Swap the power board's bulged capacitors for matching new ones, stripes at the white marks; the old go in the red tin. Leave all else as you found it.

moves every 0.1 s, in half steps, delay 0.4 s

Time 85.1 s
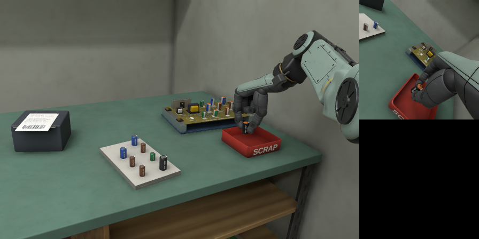C522 R551581443497600503435496576003t520541648i521572650m508554576r486552568e565527336

R500540506t500499500i500501500
R500540504
R499528502t500499500
R500514500t500499500i500501500
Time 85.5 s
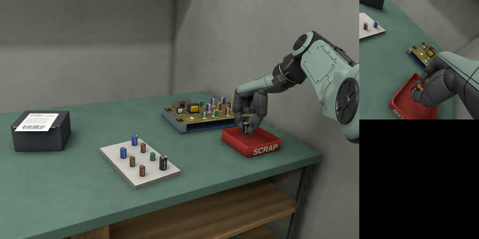C522 R551583443497600503435496576004t520541648i521573650m508554576r486552568e565527336

Rt500497500i499503500
Rt500496500i499505500
R498498499t500496500i499503500m500500502r500499503
R498480499i500501500m500497505r500497507
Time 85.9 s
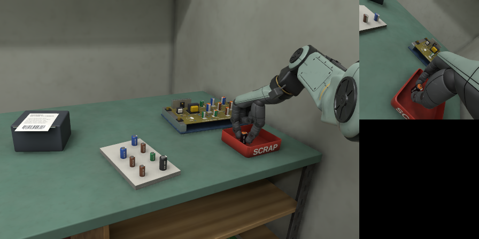C522 R551589444497600503435496576006t519539649i521574650m508554576r486552568e565527337

R497458497m500499508r500497508
R485436490500494500500t500499500m500500505r500498507
R468430478500486500500m500500503r500499505
R444452462500478500500m500500503r500500503
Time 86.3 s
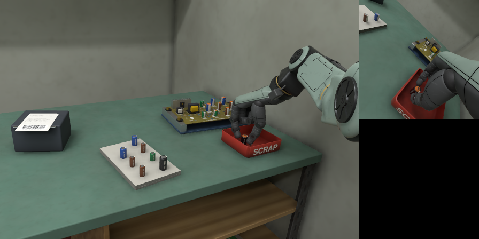C522 R550587444497600503435496576012t519534649i520579650m508553578r487550571e565527337

R424482448497470501500
R416498442497466501500m500500503r500500501
R416500442499466502500m500500503
R416500442499466502500
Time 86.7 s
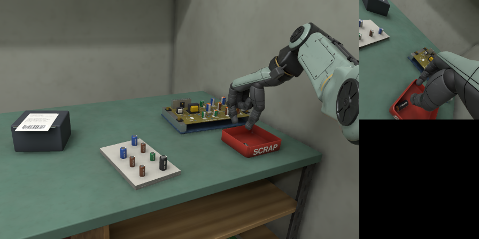C522 R543575439497600504428495569012t519534649i521579650m508552584r487548579e565527334

R416500442499466502500m499501502
R416502442499466502500m499501502
R415502439499466502500
R416500442499466502500m500500501
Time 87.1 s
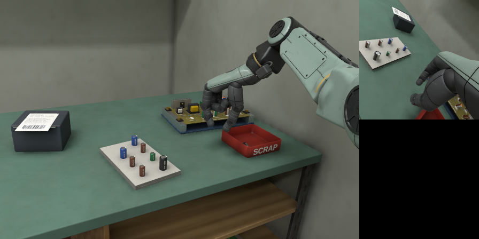C522 R525574426497600503413496549012t519534649i521578650m508552588r487548580e566527329

R419500445497468501500
R436502457497474503500
R455502469498482504500
R477500482499490502500
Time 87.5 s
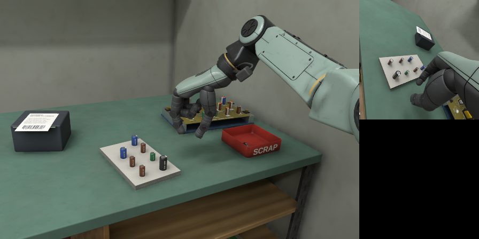C522 R506574414497600502403496525013t519534649i521578650m508552589r487548580e567527329

R492500493
R498500499
hold
R500502500
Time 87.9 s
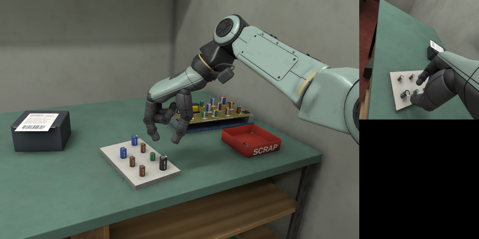C522 R495574406497600501401496511013t519534649i521578650m508552590r487548580e567527331

R500518500
R500538500
R500554500
R500562500
R500552500
